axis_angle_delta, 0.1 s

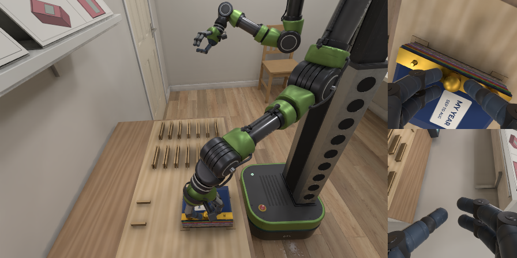R 501 -193 1181, 70 68 -21, 15 15 98, 11, tips 0 -14 145, 12 14 147, -12 14 147. L 508 489 879, -12 -4 -99, 95 29 -12, 25, tips 0 22 146, 12 -20 147, -12 -20 146. Base. Camera 505 800 1452, 4 -79 -62, -100 0 -7

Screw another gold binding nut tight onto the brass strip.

right position: 0.0 0.0 0.0; thumb: 0.0 0.0 0.0; index: 0.0 0.0 0.0; middle: 0.0 -0.1 0.0
left position: 0.0 0.0 0.0; gripper: 2.3; thumb: 0.0 -0.3 0.0; index: 0.0 0.2 0.0; middle: 0.0 0.2 0.0
base: 0.0 0.0 0.0
